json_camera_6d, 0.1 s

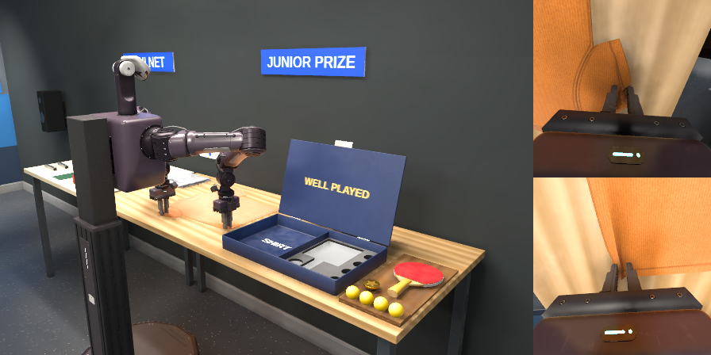R -167 204 1846, 1 96 27, 68 -20 70, 14. L -475 161 2013, 1 96 27, -69 20 -70, 16. Base. Camera 1500, -1 -96 -27
{"right": {"position": [-0.167, 0.204, 1.846], "rotation": [-0.730, -0.175, 0.661, 0.684, -0.200, 0.702], "gripper": 0.014}, "left": {"position": [-0.475, 0.161, 2.013], "rotation": [0.726, 0.176, -0.665, -0.687, 0.199, -0.699], "gripper": 0.016}, "base": [0.000, 0.000, 0.000]}

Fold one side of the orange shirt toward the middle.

{"right": {"position": [-0.166, 0.205, 1.849], "rotation": [-0.730, -0.176, 0.660, 0.683, -0.198, 0.703], "gripper": 0.012}, "left": {"position": [-0.473, 0.162, 2.016], "rotation": [0.724, 0.182, -0.665, -0.689, 0.206, -0.695], "gripper": 0.012}, "base": [0.000, 0.000, 0.000]}
